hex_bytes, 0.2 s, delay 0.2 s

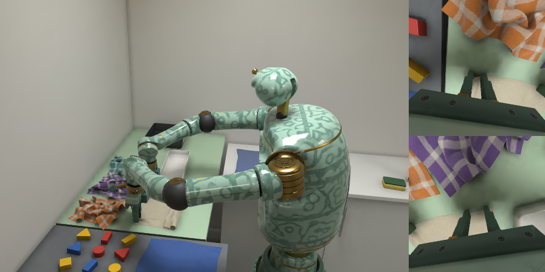R -205 844 1310, 0 100 0, 14 -1 99, 31. L -228 844 1137, -1 100 0, 15 0 99, 18. Base. Camera 857, 1 40 91, 100 -3 0

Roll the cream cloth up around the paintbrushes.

7FF7DE80080B805804EAF8008218007FB7F2801E84800800800
